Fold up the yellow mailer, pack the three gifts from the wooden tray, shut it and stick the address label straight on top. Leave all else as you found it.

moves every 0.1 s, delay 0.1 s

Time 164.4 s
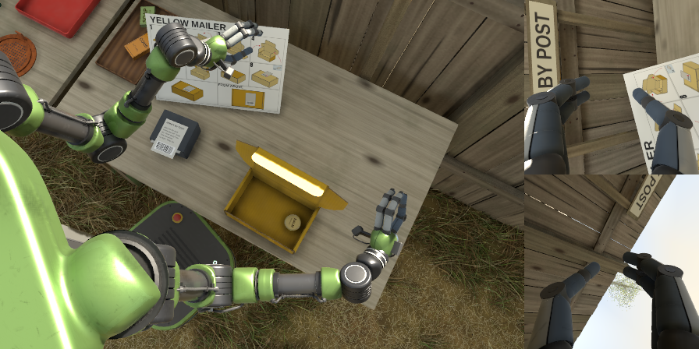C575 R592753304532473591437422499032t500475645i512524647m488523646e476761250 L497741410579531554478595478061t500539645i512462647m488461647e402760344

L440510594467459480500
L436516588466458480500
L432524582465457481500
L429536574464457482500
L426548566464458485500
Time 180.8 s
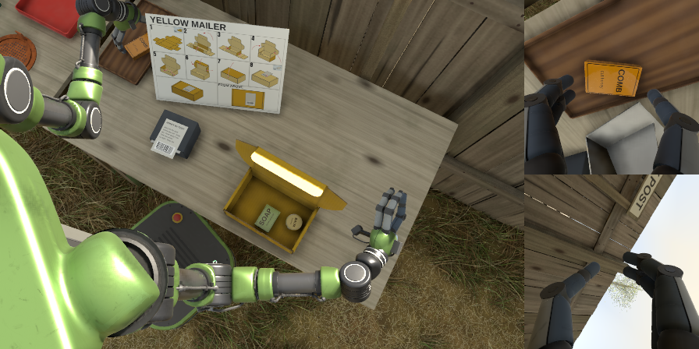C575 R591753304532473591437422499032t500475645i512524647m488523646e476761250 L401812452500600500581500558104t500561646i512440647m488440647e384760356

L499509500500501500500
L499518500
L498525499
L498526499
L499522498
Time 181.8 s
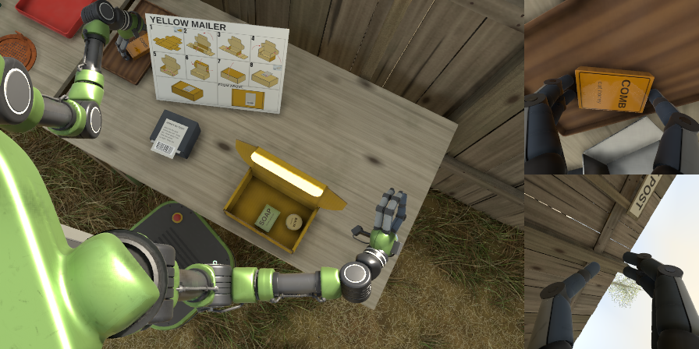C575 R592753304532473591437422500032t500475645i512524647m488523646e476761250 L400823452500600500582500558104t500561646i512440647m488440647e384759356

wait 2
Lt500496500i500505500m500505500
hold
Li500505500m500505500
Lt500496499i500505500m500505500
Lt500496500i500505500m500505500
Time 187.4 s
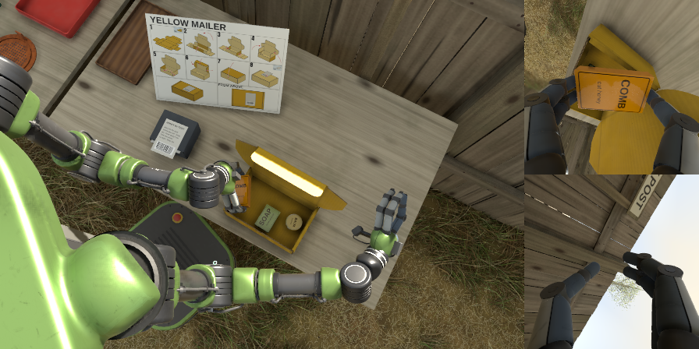C575 R592753304532473591437422499032t500475645i512524647m488523646e477761250 L493795316529595490508508599090t500555645i512448646m488448647e393762329

L530516498515544525500
L519509501510529517500
L508503502
hold
hold
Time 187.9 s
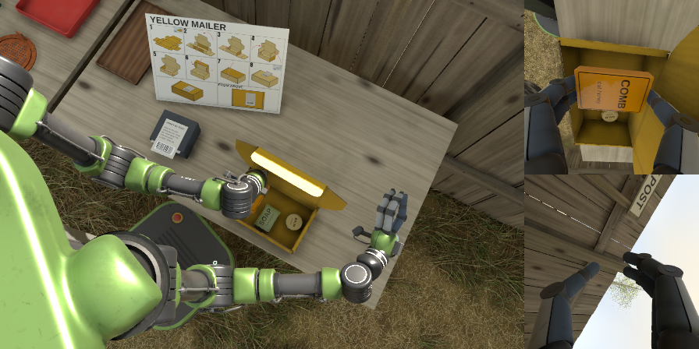C575 R592753304532473591437422499032t500475645i512524647m488523646e476761250 L501801316500600500551500586090t500555645i512448646m488448647e410759324

hold
hold
hold
L499507500
L499516500
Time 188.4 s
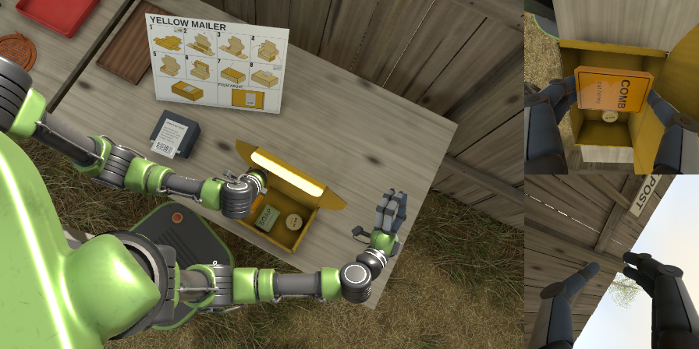C575 R592753304532473591437422499032t500475645i512524647m488523646e476761250 L501801316500600500551500586090t500555645i512448646m488448647e410759324

L498530500
L498540500
L498544500
L499543500
L499535500
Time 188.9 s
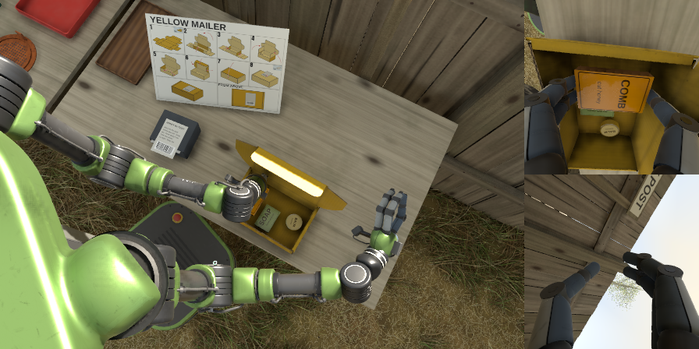C575 R592753304532473591437422499032t500475645i512524647m488523646e476761250 L501816316500600500551500586090t500555645i512448646m488448647e409759324

L499526500
L498516500
L498510500
hold
hold
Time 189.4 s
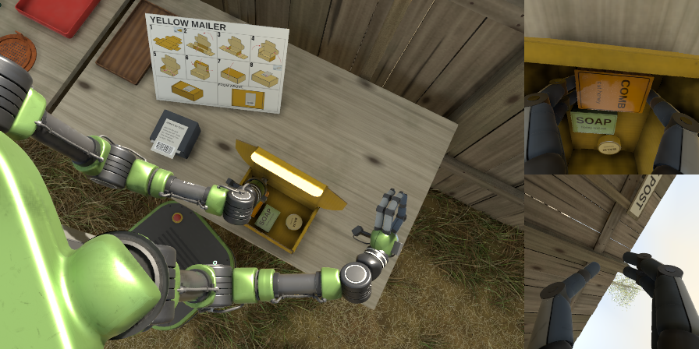C575 R592753304532473591437422499032t500475645i512524647m488523646e476761250 L501823316500600500551500586090t500555645i512448646m488448647e409759324

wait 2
Lt500495500i500503500m500503500
L499500500t500499500i500500501m500500501
Lt500502500i500499500m500499500
Lt500503500i500498500m500498500
Lt500504500i500497500m500497500
Lt500504500i500496500m500496500
Lt500502500
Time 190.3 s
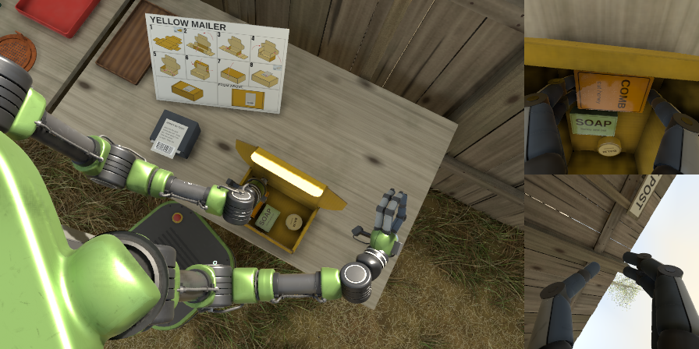C575 R592753304532473591437422499032t500475645i512524647m488523646e476761250 L501824316500600500551500586097t500559645i512445647m488445647e409759324

Lm500497500
hold
L499499500m500499500
L499495500
L499489500
L499478500i500499500
L498465500
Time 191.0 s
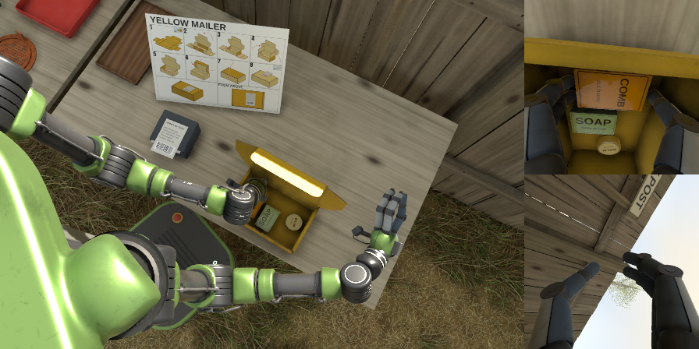C575 R592753304532473591437422499032t500475645i512524647m488523646e476761250 L501822316500600500551500586101t500560645i512442647m488442647e409759324

L498455500
L498451500
L499456500
L499464500
L499475500
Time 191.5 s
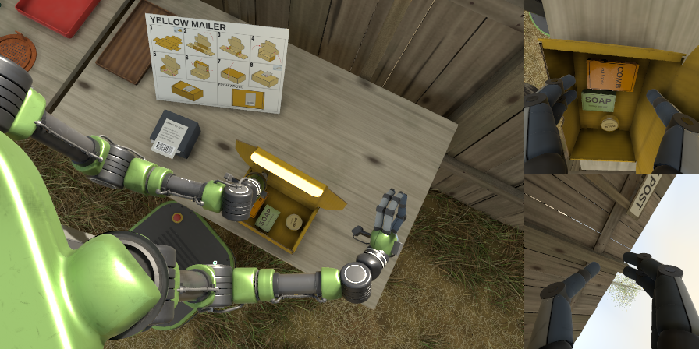C575 R592753304532473591437422499032t500475645i512524647m488523646e476761250 L501807316501600500551500586101t500560645i512442647m488442647e409759324

hold
L498493500
hold
hold
hold
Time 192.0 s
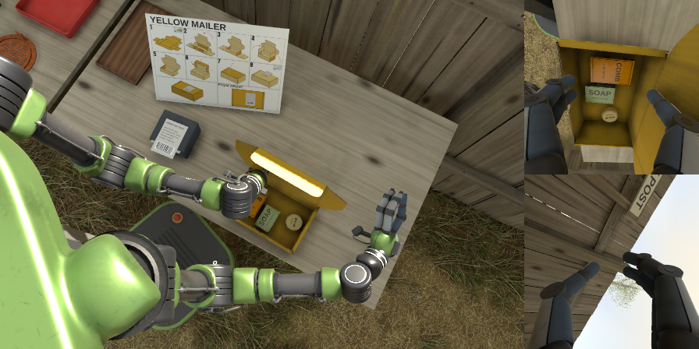C575 R592753304532473591437422499032t500475645i512524647m488523646e476761250 L501801316500600500551500586101t500560645i512442647m488442647e410759324

L499500500
R496498505497498498500 L492498501498499499500t500491501i500508500m500507500
R492497513492494494500 L480496502494498496500t500487501i500512500m500511500
R488496520488491490500 L469491504490496494500t500488500i500512500m500511500
R486495525486488488500 L465486506487494493500t500489500i500512500m500511500
R485495526485487487500 L466480510486494494500t500489500i500512500m500511500
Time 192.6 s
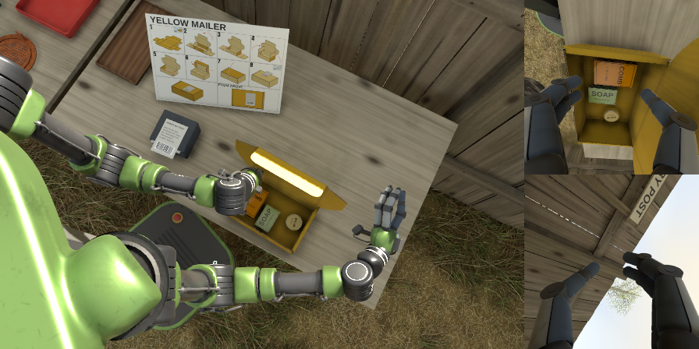C575 R590753307526478594433425501032t500475645i512524647m488523646e477761251 L497800316503600495549502587081t500549646i512452647m488451647e404760326

R485496525485487487500 L470475513485495496500t500488500i500512500m500511500
R486496525485487487500 L475470517485497497500t500488500i500512500m500512500
R486496524486486487500 L479467520484498498500t500488500i500512500m500512500
R486495525486486487500 L481464523484499498500t500489500i500511500m500512500
R485495525487485487500 L483462526485499498500t500496499i500503499m500503499
